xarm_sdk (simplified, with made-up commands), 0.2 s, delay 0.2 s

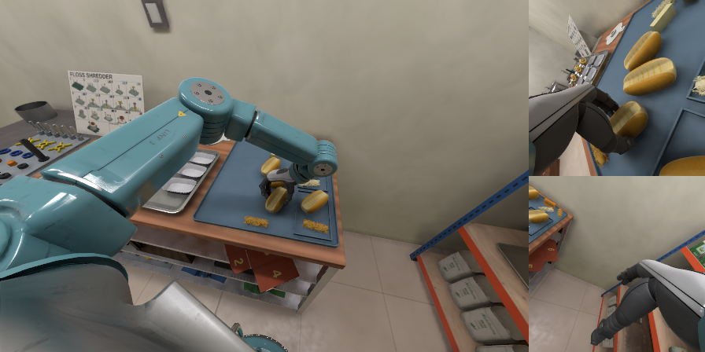R 482 -299 271, 0 0 -100, 100 0 0, 96, tips 15 -12 123, 21 106 124, 4 106 125. L 498 205 35, -17 1 -98, -1 -100 0, 48, tips 15 -12 124, 21 -75 125, 4 -75 125. Base. Head 32 44. Camera 159 43 494, 61 38 -69, 52 -85 0
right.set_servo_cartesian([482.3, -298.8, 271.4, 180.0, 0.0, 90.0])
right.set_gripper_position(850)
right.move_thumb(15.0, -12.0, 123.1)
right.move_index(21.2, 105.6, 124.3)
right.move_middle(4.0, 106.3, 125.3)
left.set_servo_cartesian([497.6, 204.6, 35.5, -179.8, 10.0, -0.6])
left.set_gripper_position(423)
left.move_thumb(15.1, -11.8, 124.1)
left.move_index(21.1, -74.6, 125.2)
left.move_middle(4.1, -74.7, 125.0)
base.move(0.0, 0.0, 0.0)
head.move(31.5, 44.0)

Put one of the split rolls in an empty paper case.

right.set_servo_cartesian([482.3, -299.0, 271.4, 180.0, 0.0, 90.0])
left.set_servo_cartesian([497.1, 205.4, 50.5, -179.8, 10.0, -0.6])
left.set_gripper_position(283)
left.move_thumb(15.1, -16.9, 123.7)
left.move_index(21.0, -70.6, 124.7)
left.move_middle(4.2, -71.9, 124.8)
head.move(31.4, 44.0)
